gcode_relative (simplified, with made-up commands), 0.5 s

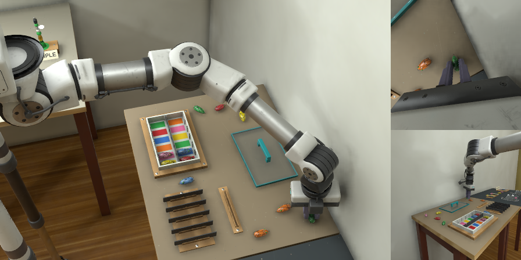R 819 -321 17, 12 -2 -99, 89 -44 12, 16. Base. Camera 303 -786 1071, 25 60 -76, 93 -38 0

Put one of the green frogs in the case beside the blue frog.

G91 G1 X-3.7 Y1.6 Z24.9 A0.0 B0.0 C0.0 S13.6
